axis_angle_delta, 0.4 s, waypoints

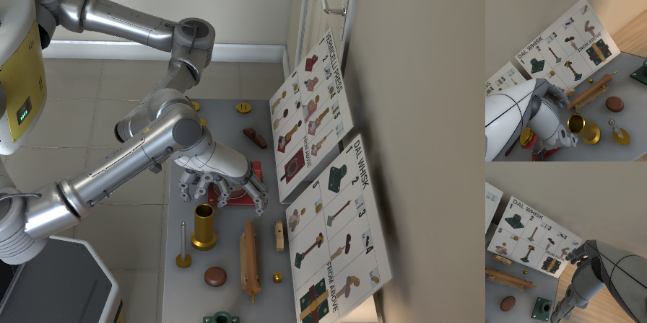R 663 -301 343, 0 0 -100, 100 0 0, 104, tips 9 -10 133, 25 112 135, 7 113 135, -11 113 131. L 581 -127 146, 0 0 -100, -99 -17 0, 59, tips 12 -13 134, 25 -88 136, 7 -89 135, -11 -44 71. Camera 816 -1324 1397, -9 73 -68, 98 17 5

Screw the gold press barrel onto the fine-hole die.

right position: 0.0 0.0 0.0; rotation: -0.48 -0.87 -0.12 0.1
left position: 0.1 0.0 -5.2; rotation: 0.93 0.33 0.18 0.2; gripper: 6.0; thumb: 0.0 -0.1 0.0; index: 0.0 0.0 0.0; middle: 0.0 0.1 0.0; ring: 0.0 0.0 0.0
